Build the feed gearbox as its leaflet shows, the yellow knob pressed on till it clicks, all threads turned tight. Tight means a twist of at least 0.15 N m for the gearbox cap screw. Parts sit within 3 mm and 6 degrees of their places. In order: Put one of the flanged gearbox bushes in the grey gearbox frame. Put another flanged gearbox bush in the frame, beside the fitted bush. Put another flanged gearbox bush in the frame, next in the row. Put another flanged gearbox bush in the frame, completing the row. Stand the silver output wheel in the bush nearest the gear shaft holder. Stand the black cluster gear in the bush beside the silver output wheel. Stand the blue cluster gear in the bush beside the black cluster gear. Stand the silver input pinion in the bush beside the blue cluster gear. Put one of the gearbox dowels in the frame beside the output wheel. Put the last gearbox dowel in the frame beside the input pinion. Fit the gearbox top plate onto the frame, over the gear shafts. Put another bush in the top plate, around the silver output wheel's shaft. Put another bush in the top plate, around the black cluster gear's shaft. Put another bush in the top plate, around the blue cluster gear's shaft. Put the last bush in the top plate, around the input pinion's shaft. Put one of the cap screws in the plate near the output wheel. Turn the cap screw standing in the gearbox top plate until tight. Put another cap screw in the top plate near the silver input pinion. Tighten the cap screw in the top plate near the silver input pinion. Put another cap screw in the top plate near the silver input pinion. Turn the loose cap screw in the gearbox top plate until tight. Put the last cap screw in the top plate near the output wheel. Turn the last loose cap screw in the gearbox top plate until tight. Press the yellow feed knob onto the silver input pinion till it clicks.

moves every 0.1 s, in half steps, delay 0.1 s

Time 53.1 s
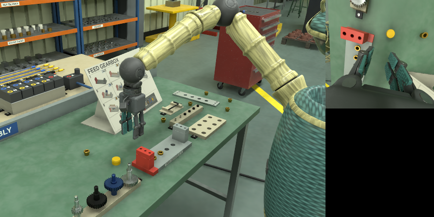C526 R473647507501600499419501559042e559552578

R395502502e441538461
R395504502e440542456
R398510502e440544456
R405530501e441550458
R418548501e445556462
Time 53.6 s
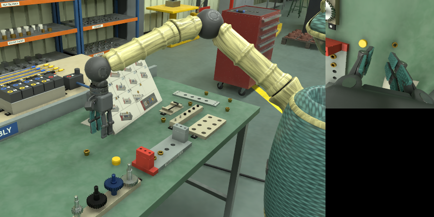C526 R445648507501600499420501559042e543565566

R446560501
R474560501
R493542501
R499524498
hold
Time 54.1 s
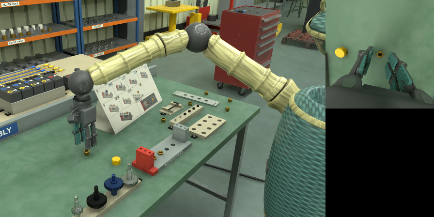C526 R435662508500600499419501559042e537573563

R500502500
hold
hold
hold
R501510502
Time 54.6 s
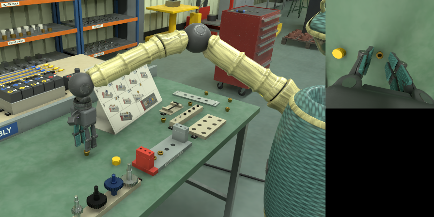C526 R435662508500600500419500559042e537573563

R501522502
R500528503
R500526503
R501518502
R500510500e497510505
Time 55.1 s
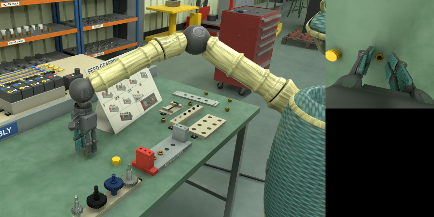C526 R435668508500600500419500559042e536575563

R500504500
hold
hold
R502498499500500500460
R502500499500500500460
R500500500500500500460
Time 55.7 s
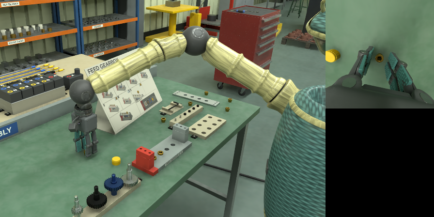C526 R435669508500600500420500559036e535576564

hold
hold
hold
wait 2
R502482499
R510462499
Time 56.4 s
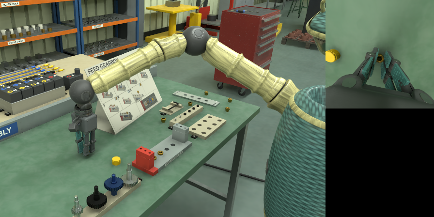C526 R435669508500600500420500559018e535576564

R533446501
R558446504
R582460507e553450544
R599478506e559454552
R604492506e561458551
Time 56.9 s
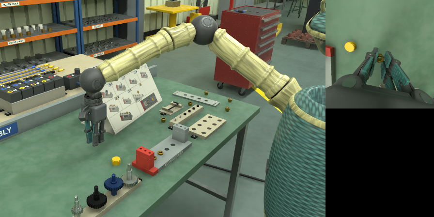C526 R446658509499600500419499559018e545565570

R606498508e560460546
R606500508e559464542
R606500508e560466541
R606500508e561468538
R606500508e561470538
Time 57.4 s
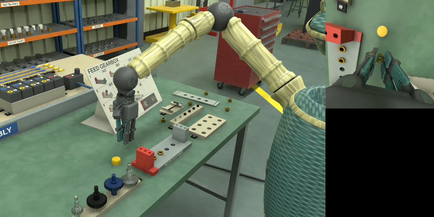C526 R475657512499600499419500559018e561554582

R606500508e561474535
R603500508e561476532
R600504507e556480529
R589510506e547486526
R561520504e527496517
